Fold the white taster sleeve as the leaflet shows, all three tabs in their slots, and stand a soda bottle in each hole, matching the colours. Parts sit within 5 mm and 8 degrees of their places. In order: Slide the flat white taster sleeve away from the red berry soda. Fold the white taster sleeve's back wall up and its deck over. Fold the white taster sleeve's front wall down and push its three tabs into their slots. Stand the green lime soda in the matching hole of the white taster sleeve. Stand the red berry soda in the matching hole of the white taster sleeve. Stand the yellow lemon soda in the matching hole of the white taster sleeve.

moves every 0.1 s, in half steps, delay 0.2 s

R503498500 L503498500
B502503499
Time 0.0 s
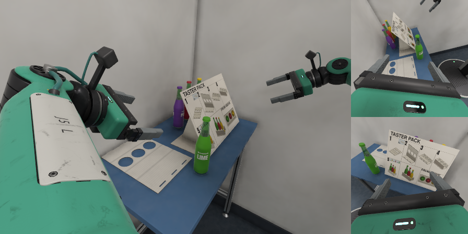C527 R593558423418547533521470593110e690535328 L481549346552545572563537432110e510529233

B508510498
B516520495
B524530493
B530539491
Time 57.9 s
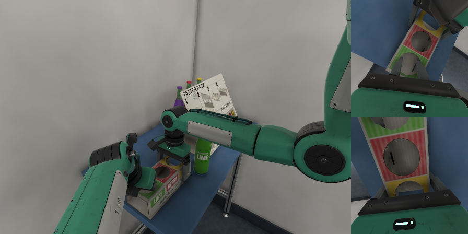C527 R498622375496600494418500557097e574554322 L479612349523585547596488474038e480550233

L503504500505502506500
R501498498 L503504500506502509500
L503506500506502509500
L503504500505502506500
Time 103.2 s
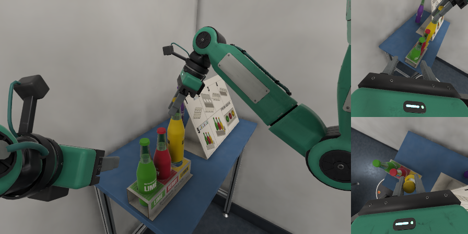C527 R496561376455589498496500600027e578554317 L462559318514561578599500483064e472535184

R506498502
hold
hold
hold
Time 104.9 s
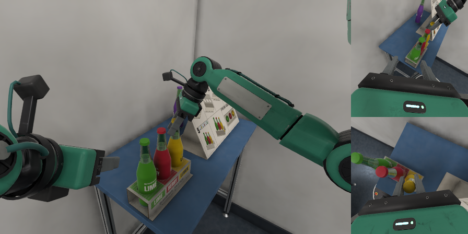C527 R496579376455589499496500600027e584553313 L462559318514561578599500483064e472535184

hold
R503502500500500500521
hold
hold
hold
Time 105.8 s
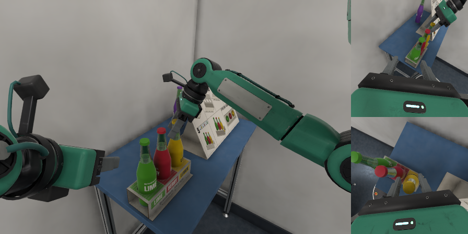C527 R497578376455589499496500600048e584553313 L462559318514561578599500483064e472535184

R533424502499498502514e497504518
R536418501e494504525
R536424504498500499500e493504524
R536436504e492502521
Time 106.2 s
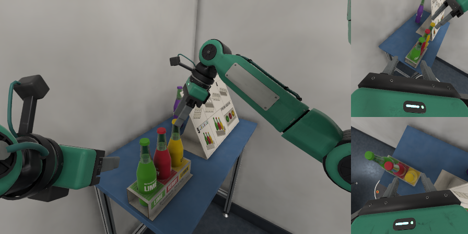C527 R503563376454589498496500600063e584554316 L462559318514561578599500483064e472535184

R529458501e497502515
R517480500500500500500e497502508
hold
hold
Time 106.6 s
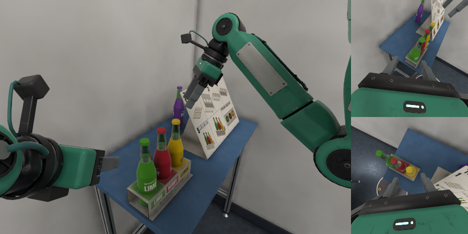C527 R509552377455589498496500600063e584554318 L462559318514561578599500483064e472535184

hold
hold
hold
hold
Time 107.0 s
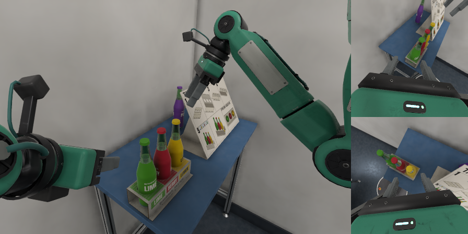C527 R509552377455589498496500600063e583554319 L462559318514561578599500483064e472535184

hold
hold
hold
hold
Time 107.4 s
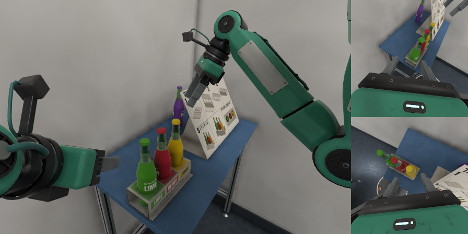C527 R509552377455589498496500600063e583554319 L462559318514561578599500483064e472535184

done
